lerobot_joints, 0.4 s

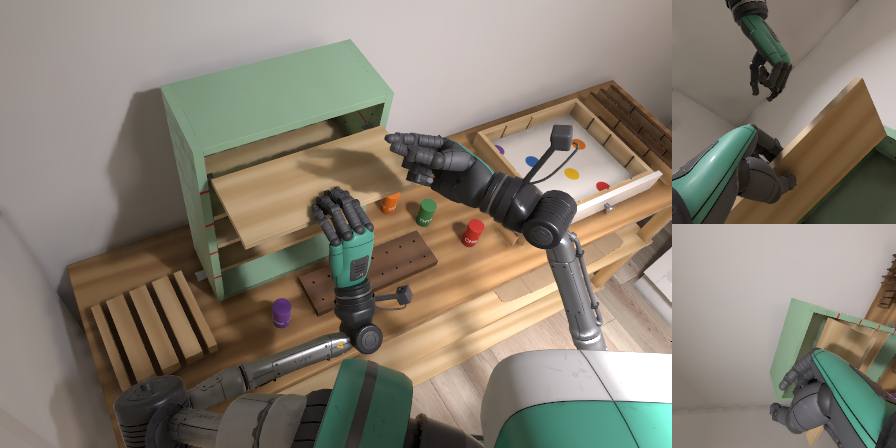R joints 51 -8 -41 102 48 -56 115, 399 262 597, -26 94 21, 83 33 -45, 9, tips 16 29 125, 15 64 125, 6 43 74, -10 40 66, -22 39 59. L joints -8 57 -27 131 -93 -88 80, 396 336 439, 68 72 14, -4 23 -97, 7, tips 16 -36 125, 22 -58 126, 4 -57 125, -12 -53 121, -28 -54 109. Torso joints 379. Base. Camera -130 236 1126, 57 10 -81, 30 -95 10
{"right_j1.pos": 51.3, "right_j2.pos": -7.8, "right_j3.pos": -40.9, "right_j4.pos": 102.3, "right_j5.pos": 47.8, "right_j6.pos": -55.6, "right_j7.pos": 115.4, "right_grip.pos": 10, "right_thumb_x.pos": 15.5, "right_thumb_y.pos": 29.2, "right_thumb_z.pos": 124.6, "right_index_x.pos": 15.2, "right_index_y.pos": 64.1, "right_index_z.pos": 125.3, "right_middle_x.pos": 6.1, "right_middle_y.pos": 43.1, "right_middle_z.pos": 73.8, "right_ring_x.pos": -10.1, "right_ring_y.pos": 40.4, "right_ring_z.pos": 65.7, "right_little_x.pos": -21.5, "right_little_y.pos": 39.0, "right_little_z.pos": 59.4, "left_j1.pos": -8.4, "left_j2.pos": 56.7, "left_j3.pos": -27.3, "left_j4.pos": 131.1, "left_j5.pos": -93.1, "left_j6.pos": -88.2, "left_j7.pos": 80.0, "left_grip.pos": 7, "left_thumb_x.pos": 15.7, "left_thumb_y.pos": -35.6, "left_thumb_z.pos": 124.8, "left_index_x.pos": 21.6, "left_index_y.pos": -58.3, "left_index_z.pos": 126.1, "left_middle_x.pos": 4.4, "left_middle_y.pos": -56.6, "left_middle_z.pos": 125.5, "left_ring_x.pos": -11.9, "left_ring_y.pos": -53.3, "left_ring_z.pos": 121.2, "left_little_x.pos": -27.7, "left_little_y.pos": -53.5, "left_little_z.pos": 109.2, "t1.pos": 378.8, "forward.pos": 0.0, "left.pos": 0.0, "turn_left.pos": 0.0}

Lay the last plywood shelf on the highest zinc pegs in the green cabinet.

{"right_j1.pos": 51.3, "right_j2.pos": -7.8, "right_j3.pos": -40.9, "right_j4.pos": 102.4, "right_j5.pos": 47.7, "right_j6.pos": -55.6, "right_j7.pos": 115.5, "right_grip.pos": 10, "right_thumb_x.pos": 15.5, "right_thumb_y.pos": 29.5, "right_thumb_z.pos": 123.8, "right_index_x.pos": 15.1, "right_index_y.pos": 63.6, "right_index_z.pos": 125.3, "right_middle_x.pos": 6.0, "right_middle_y.pos": 43.3, "right_middle_z.pos": 74.1, "right_ring_x.pos": -10.2, "right_ring_y.pos": 40.4, "right_ring_z.pos": 65.9, "right_little_x.pos": -21.2, "right_little_y.pos": 39.0, "right_little_z.pos": 59.4, "left_j1.pos": -7.7, "left_j2.pos": 57.3, "left_j3.pos": -25.9, "left_j4.pos": 128.8, "left_j5.pos": -91.6, "left_j6.pos": -87.2, "left_j7.pos": 82.2, "left_grip.pos": 0, "left_thumb_x.pos": 12.9, "left_thumb_y.pos": -57.8, "left_thumb_z.pos": 116.6, "left_index_x.pos": 20.3, "left_index_y.pos": -44.7, "left_index_z.pos": 121.2, "left_middle_x.pos": 4.5, "left_middle_y.pos": -53.7, "left_middle_z.pos": 124.2, "left_ring_x.pos": -11.1, "left_ring_y.pos": -47.2, "left_ring_z.pos": 118.3, "left_little_x.pos": -27.6, "left_little_y.pos": -52.7, "left_little_z.pos": 109.1, "t1.pos": 378.8, "forward.pos": 0.0, "left.pos": -0.1, "turn_left.pos": 0.0}
